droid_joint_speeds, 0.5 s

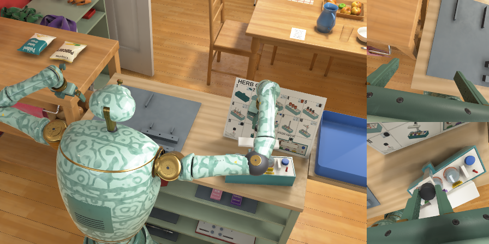R joints 153 79 -111 89 -147 156 -49, 438 -518 238, 1 1 -100, -12 -99 -2, 29. L joints 123 89 -63 144 151 -126 102, 362 332 227, 44 -1 -90, 0 -100 1, 110. Torso joints 199. Base. Camera -713 -537 1391, 67 20 -72, 31 -95 2

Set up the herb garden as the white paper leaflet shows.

[-0.11, 0.00, 0.13, 0.00, -0.06, 0.05, 1.93, 1.00, 0.00, 0.00, 0.00, 0.00, 0.00, 0.00, 0.00, 0.00, 0.000, 0.000, 0.000, 0.000]
